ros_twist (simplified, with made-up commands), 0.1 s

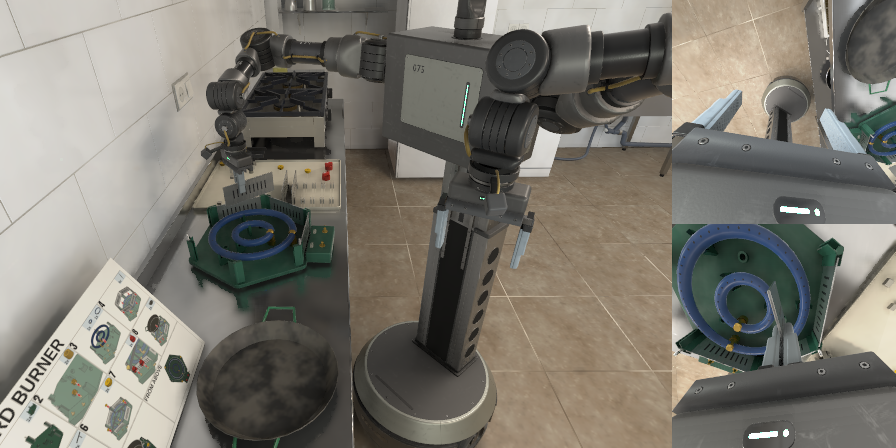R 438 -475 181, 0 1 -100, -2 -100 -1, 2. L 418 324 383, 0 0 -100, 38 -93 0, 110. Base. Camera 943 597 790, -54 -65 -54, -77 64 -1

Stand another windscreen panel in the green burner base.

right_twist: {linear: {x: 0.062, y: -0.028, z: -0.010}, angular: {x: 0.00, y: 0.00, z: -1.42}}
right_gripper: {position: 0.000}
left_twist: {linear: {x: 0.000, y: 0.000, z: 0.000}, angular: {x: 0.00, y: 0.00, z: 0.00}}
left_gripper: {position: 0.110}
cmd_vel: {linear: {x: 0.000, y: 0.000}, angular: {z: 0.00}}
